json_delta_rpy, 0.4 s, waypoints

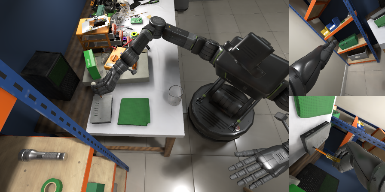R 760 -439 885, 73 -61 -31, 60 79 -11, 14, tips 16 31 124, 22 59 125, 3 60 124, -12 58 121, -27 58 110. L 558 226 879, 39 -14 -91, -85 32 -42, 30, tips 56 -104 75, 27 -144 97, 5 -154 101, -18 -145 98, -39 -121 88. Camera 847 73 1530, -30 -42 -86, -74 67 -7

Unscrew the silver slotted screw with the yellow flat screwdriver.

{"right": {"position": {"x": 2.0, "y": 1.0, "z": -0.5}, "rotation": {"roll": 0.0, "pitch": 0.2, "yaw": -22.9}, "grip": 0.00, "thumb": {"thumb_x": 5.3, "thumb_y": 43.8, "thumb_z": -23.9}, "index": {"index_x": -1.9, "index_y": -26.3, "index_z": -13.9}, "middle": {"middle_x": 0.7, "middle_y": -9.1, "middle_z": -4.1}, "ring": {"ring_x": 0.4, "ring_y": -5.1, "ring_z": -2.0}, "little": {"little_x": 0.1, "little_y": 0.0, "little_z": 0.0}}, "left": {"position": {"x": -0.2, "y": 0.0, "z": 0.1}, "thumb": {"thumb_x": -0.4, "thumb_y": 0.1, "thumb_z": -0.7}, "index": {"index_x": 0.2, "index_y": 0.1, "index_z": -0.2}, "middle": {"middle_x": 0.0, "middle_y": -1.0, "middle_z": -0.9}, "ring": {"ring_x": -0.1, "ring_y": 0.1, "ring_z": 0.1}, "little": {"little_x": -0.5, "little_y": -2.3, "little_z": -3.1}}}
